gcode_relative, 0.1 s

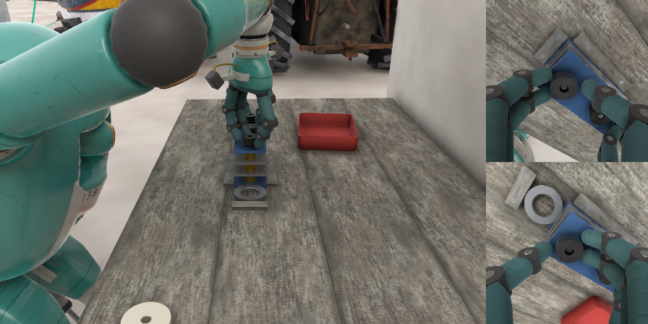R 452 -49 98, -1 4 -100, -66 75 4, 30, tips 0 -24 145, 12 23 146, -12 23 147. L 450 71 98, -1 -4 -100, 66 -75 2, 30, tips 0 24 145, 12 -23 147, -12 -23 147. Base. Camera 476 -784 385, -5 91 -42, 100 4 -2

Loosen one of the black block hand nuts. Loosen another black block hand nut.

T1 G91 G1 X0.0 Y0.0 Z0.0 A-0.2 B0.4 C-11.4 S21.0
T2 G91 G1 X0.0 Y0.0 Z0.0 A-0.1 B-0.5 C-11.3 S21.0
